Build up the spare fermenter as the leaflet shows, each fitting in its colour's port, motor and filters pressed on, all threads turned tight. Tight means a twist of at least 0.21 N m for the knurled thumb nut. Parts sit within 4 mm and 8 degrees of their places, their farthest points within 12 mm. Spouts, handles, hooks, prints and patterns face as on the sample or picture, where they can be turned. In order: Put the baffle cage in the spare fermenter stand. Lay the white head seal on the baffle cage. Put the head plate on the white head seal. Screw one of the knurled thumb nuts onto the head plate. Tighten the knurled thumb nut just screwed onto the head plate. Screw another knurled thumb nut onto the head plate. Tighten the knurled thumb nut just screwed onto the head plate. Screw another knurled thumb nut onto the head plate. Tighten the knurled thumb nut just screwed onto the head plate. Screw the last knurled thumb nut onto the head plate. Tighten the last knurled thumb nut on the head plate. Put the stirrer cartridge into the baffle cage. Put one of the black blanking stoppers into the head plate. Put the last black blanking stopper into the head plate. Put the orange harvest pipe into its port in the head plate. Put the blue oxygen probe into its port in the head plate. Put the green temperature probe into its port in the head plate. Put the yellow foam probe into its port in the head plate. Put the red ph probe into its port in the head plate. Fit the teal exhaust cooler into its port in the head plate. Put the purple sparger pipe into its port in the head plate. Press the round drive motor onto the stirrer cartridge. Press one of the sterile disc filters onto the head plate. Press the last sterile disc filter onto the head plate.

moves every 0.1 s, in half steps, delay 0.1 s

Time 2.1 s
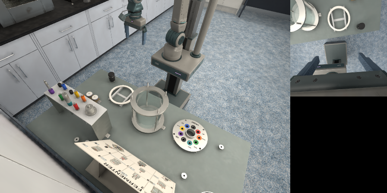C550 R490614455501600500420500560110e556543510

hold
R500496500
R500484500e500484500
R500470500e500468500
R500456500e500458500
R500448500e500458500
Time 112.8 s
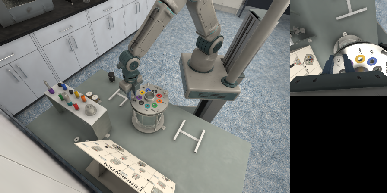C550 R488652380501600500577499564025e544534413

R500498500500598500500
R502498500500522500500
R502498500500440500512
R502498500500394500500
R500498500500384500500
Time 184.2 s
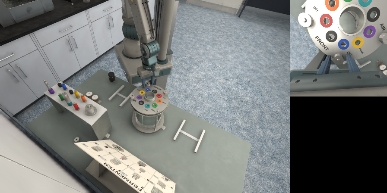C550 R508653403499600501410500456042e481520441

R483426492500516500500
R468424480500534500500
R451448469500552500500
R440476463500562500500
R434494459502568500500
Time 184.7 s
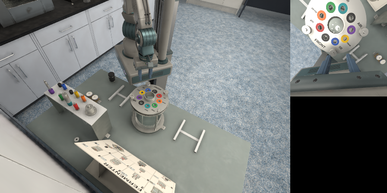C550 R502637400499600500403499477042e483515457

R432496458500570500500
R432496458500570500500
R434494461500568500500
R434496459500568500500
R434494459500568502500
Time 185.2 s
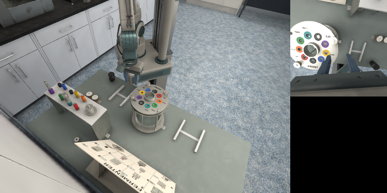C550 R485635389500600501408500538042e477516452

R434494461500568502500
R434494461500568500500
R434496461500568500500
R434496459498568500500
R436494459500568500500
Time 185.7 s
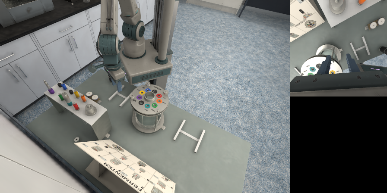C550 R468634378500600501447499585042e472519445

R434494459500568500500
R434496459500568502500
R434496461500568502500
R436494461500568500500
R434496459498570500500
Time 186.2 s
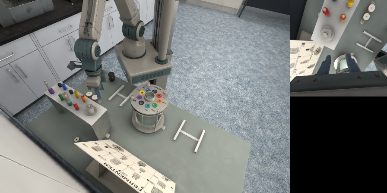C550 R451633368500600501507499600042e467523437

R434498459498570500500
R434500461500568502500
R436504461500568500500
R436512459500568500500
R434528459500568500500
